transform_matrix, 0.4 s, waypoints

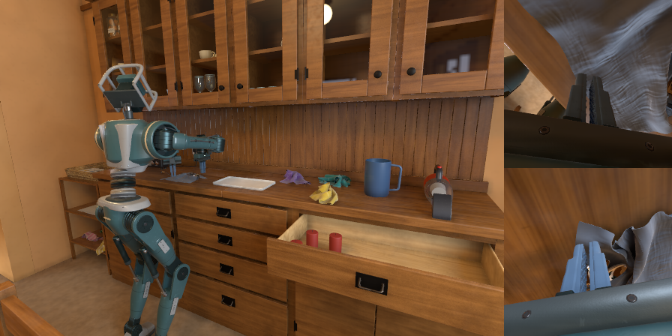R 497 -16 233, 1 0 -100, -100 -5 -1, 6. L 358 111 224, 0 -1 -100, 77 -64 1, 6. Base. Camera -770 -1289 599, 80 56 -20, 57 -82 -3
right matrix: 0.048 -0.999 0.006 0.497 -0.999 -0.048 -0.001 -0.016 0.001 -0.006 -1.000 0.233; gripper: 0.006
left matrix: 0.643 0.766 0.000 0.358 0.766 -0.643 -0.008 0.111 -0.006 0.005 -1.000 0.224; gripper: 0.006
base: 0.000 0.000 0.000

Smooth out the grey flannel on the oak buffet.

right matrix: 0.040 -0.999 -0.002 0.496 -0.999 -0.040 0.003 -0.024 -0.003 0.002 -1.000 0.206; gripper: 0.008
left matrix: 0.643 0.766 0.004 0.358 0.766 -0.643 0.000 0.108 0.003 0.004 -1.000 0.204; gripper: 0.008
